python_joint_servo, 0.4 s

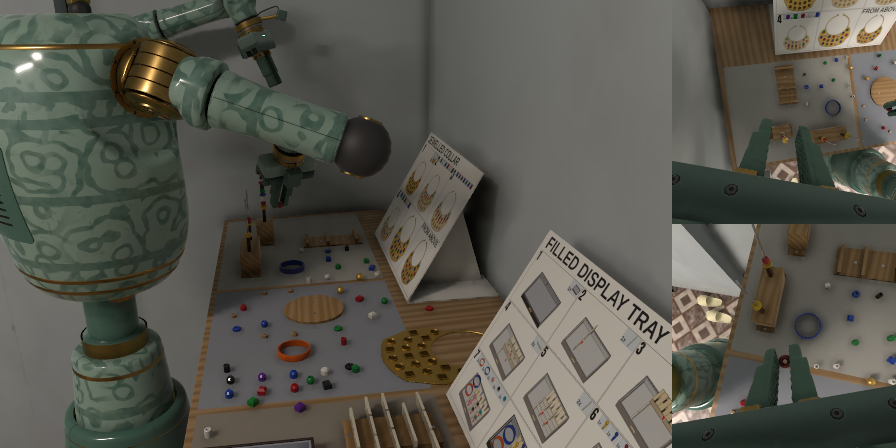R joints 60 53 -77 129 -134 73 -20, 356 -106 192, 14 47 -87, 96 -28 1, 13. L joints 99 32 -79 81 -113 99 -41, 557 124 408, 19 -34 -92, -86 -50 0, 26. Torso joints 454. Base. Camera -505 -1140 591, 67 67 -32, 70 -71 -4
right.servo_j([1.052, 0.922, -1.347, 2.250, -2.338, 1.270, -0.352])
right.gripper.move(0.013)
left.servo_j([1.736, 0.567, -1.383, 1.410, -1.970, 1.735, -0.709])
left.gripper.move(0.026)
torso.move(0.454)
base.move(0.000, 0.000, 0.000)

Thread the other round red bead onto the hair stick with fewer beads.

right.servo_j([1.136, 0.668, -1.390, 2.176, -2.337, 1.365, -0.390])
right.gripper.move(0.010)
